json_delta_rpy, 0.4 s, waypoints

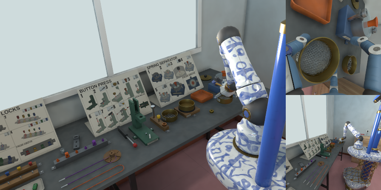R 465 -384 95, 58 -52 -62, -35 -85 39, 101, tips 0 -64 146, 43 25 147, -53 33 146. Base. Camera -285 768 828, 72 -50 -47, -61 -78 -11

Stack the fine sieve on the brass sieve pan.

{"arm": {"position": {"x": 19.8, "y": 38.9, "z": 17.9}, "rotation": {"roll": 0.0, "pitch": 0.0, "yaw": 5.9}, "grip": 0.62, "thumb": {"thumb_x": 0.0, "thumb_y": 5.6, "thumb_z": 0.7}, "index": {"index_x": 1.9, "index_y": 1.2, "index_z": 0.0}, "middle": {"middle_x": 6.0, "middle_y": -7.5, "middle_z": 0.6}}}
